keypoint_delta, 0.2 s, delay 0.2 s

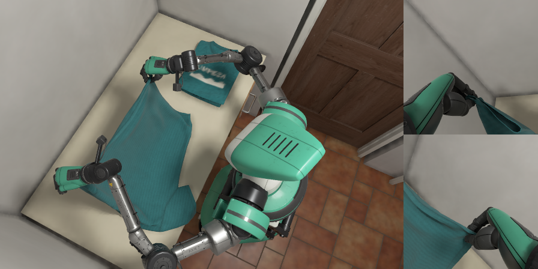R -192 1014 613, -34 94 5, -93 -34 16, 0, tips 14 42 125, 21 53 126, 6 52 126, -12 47 121, -28 49 110. L -440 985 208, -42 90 -5, 90 43 8, 0, tips 16 -47 122, 23 -55 127, 3 -46 125, -13 -47 122, -28 -49 109. Base. Camera 2187, 2 93 35, 100 -2 0

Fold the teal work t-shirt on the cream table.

R476528515493497503494496504t506539478i498477489m499488494r500500500l500501500 L478516512498500501498499502t503470483i495529486m502509495r500499500l500500500
